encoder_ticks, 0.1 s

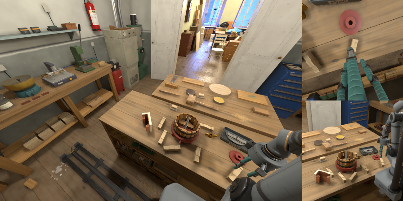R joints 26 -4 6 139 -10 41 -57, 413 -152 113, 0 0 -100, 41 -91 0, 56. Torso joints 769. Base. Camera 13 209 761, 66 36 -66, 48 -88 0
2343,1999,2117,3626,1929,2515,1404,56,769,0,0,2048

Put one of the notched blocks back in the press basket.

2343,1992,2190,3672,1959,2371,1394,56,769,0,0,2048
